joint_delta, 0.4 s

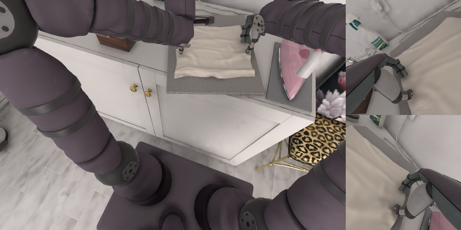R joints -14 25 10 101 -44 29 29, 658 -50 890, 2 0 -100, 93 37 2, 40, tips 15 15 139, 23 69 140, 6 69 140, -9 32 70, -22 32 62. L joints -7 6 11 127 -72 42 86, 559 193 889, 1 0 -100, -93 -37 -1, 39, tips 15 -14 140, 23 -69 140, 6 -69 140, -9 -32 70, -22 -32 63. Torso joints 333. Camera 30 23 1358, 43 17 -89, 36 -93 0

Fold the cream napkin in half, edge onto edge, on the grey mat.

R500504497502498496501498t501503501i500498501m500498501r500500500l500500500 L501504498504492500512499t500497500i501502500m500502500r500500500l500500500 T499
